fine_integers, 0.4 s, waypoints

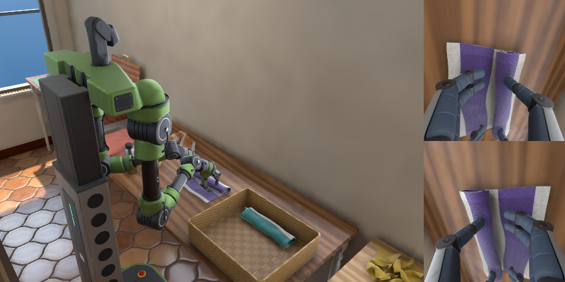R 498 -83 847, 31 0 -95, -95 0 -31, 32, tips 0 -25 145, 12 24 147, -12 25 146. L 492 74 847, 31 0 -95, 95 0 31, 32, tips 0 25 146, 12 -24 147, -12 -24 147. Base. Camera -475 -1191 1920, 57 66 -48, 76 -65 1
49761,-8306,84715,-20505,20574,-3227,3242,0,-2503,14542,1152,2446,14652,-1152,2453,14650,49191,7375,84714,20568,20522,3222,3235,0,2530,14575,1151,-2449,14680,-1151,-2381,14679,0,0,0

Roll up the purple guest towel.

51740,-8300,86821,-21664,21761,-1047,3285,0,-2516,14538,1152,2481,14647,-1152,2487,14644,51109,7375,86750,21736,21722,1016,3281,0,2547,14571,1151,-2496,14674,-1151,-2418,14675,-2,2,0
